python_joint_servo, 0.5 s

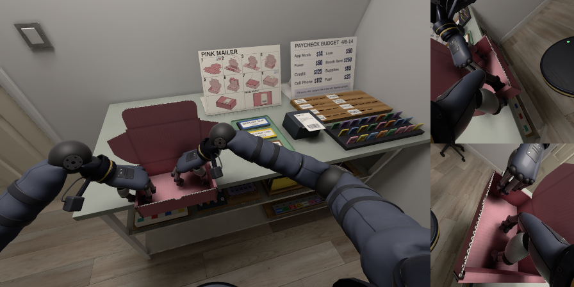R joints 52 28 -60 103 69 -70 -17, 472 -4 818, 1 -1 -100, 19 98 -1, 53, tips 15 13 124, 24 81 126, 6 81 125, -10 40 66, -21 39 60. L joints 41 46 -42 116 81 -84 -33, 424 153 841, 0 11 -99, -6 99 11, 5, tips 16 -38 123, 23 -58 123, 6 -58 123, -10 -43 56, -22 -42 51. Torso joints 615. Base. Head -12 45. Camera 126 -18 1329, 70 -14 -70, -20 -98 0
right.servo_j([0.911, 0.489, -1.048, 1.805, 1.212, -1.228, -0.302])
right.gripper.move(0.053)
right.move_thumb(0.015, 0.013, 0.124)
right.move_index(0.024, 0.081, 0.126)
right.move_middle(0.006, 0.081, 0.125)
right.move_ring(-0.010, 0.040, 0.066)
right.move_little(-0.021, 0.039, 0.060)
left.servo_j([0.715, 0.811, -0.727, 2.030, 1.414, -1.472, -0.576])
left.gripper.move(0.005)
left.move_thumb(0.016, -0.038, 0.123)
left.move_index(0.023, -0.058, 0.123)
left.move_middle(0.006, -0.058, 0.123)
left.move_ring(-0.010, -0.043, 0.056)
left.move_little(-0.022, -0.042, 0.051)
torso.move(0.615)
base.move(0.000, 0.000, 0.000)
head.move(-0.201, 0.779)

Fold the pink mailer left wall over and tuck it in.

right.servo_j([0.913, 0.466, -1.084, 1.761, 1.190, -1.252, -0.306])
right.gripper.move(0.056)
right.move_index(0.025, 0.086, 0.127)
right.move_middle(0.007, 0.082, 0.126)
right.move_ring(-0.010, 0.040, 0.065)
left.servo_j([0.667, 0.811, -0.750, 1.984, 1.379, -1.428, -0.635])
left.gripper.move(0.000)
left.move_thumb(0.017, -0.046, 0.120)
left.move_index(0.023, -0.056, 0.124)
left.move_middle(0.006, -0.056, 0.123)
left.move_ring(-0.010, -0.044, 0.056)
torso.move(0.612)
